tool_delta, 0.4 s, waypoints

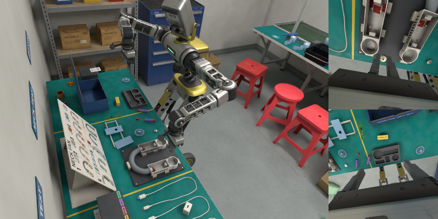R -155 721 1201, 0 100 0, -44 0 90, 110. L 108 905 760, -1 100 1, -44 -1 90, 18. Base. Camera 983, 5 65 76, 100 -8 0

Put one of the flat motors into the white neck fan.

R500500500 L512456515501500500493 B500500500
